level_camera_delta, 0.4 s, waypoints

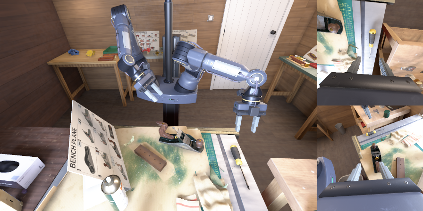R -25 408 633, 65 71 -28, -41 2 -91, 54. L 359 482 454, -4 94 -33, 100 2 -8, 56. Base. Camera 670, -3 59 80, 100 5 0

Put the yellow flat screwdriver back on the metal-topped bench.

done
